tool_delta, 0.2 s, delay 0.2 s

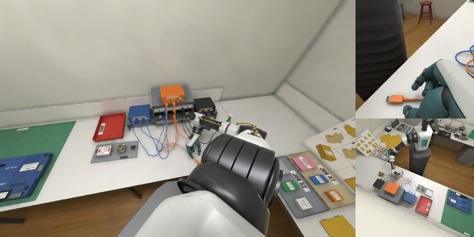R 110 709 325, 28 78 -57, -90 0 -44, 18, tips 15 24 124, 15 70 125, 6 44 74, -10 41 66, -21 39 60. Base. Head -50 48. Camera 748, 0 75 67, 100 0 0

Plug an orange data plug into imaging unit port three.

R505503531499500501499t500500500i500500500m500500500r500500500l500500500 B500500500 E501500
